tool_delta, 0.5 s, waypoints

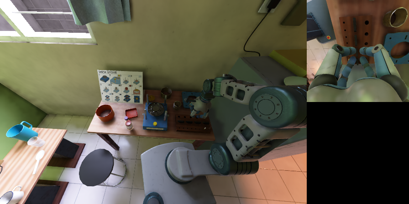R 289 620 377, -1 100 0, 78 1 62, 23, tips 0 -21 158, 20 0 157, 0 21 158, -21 0 157. Base. Head -11 52. Camera 771, 0 79 61, 100 0 0

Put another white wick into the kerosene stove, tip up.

R406529547499500495501t500500500i500500500m500501500r499500500 B500500500 E501500
